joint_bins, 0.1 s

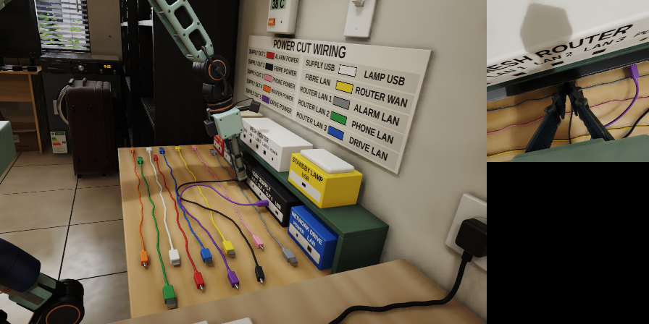R joints -17 42 -7 101 1 18 12, 616 103 785, 33 0 -94, 0 -100 0, 11. Torso joints 288. Camera 307 -652 1129, 36 86 -36, 93 -36 8

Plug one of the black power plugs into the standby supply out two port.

128 128 128 127 128 129 128 46 128
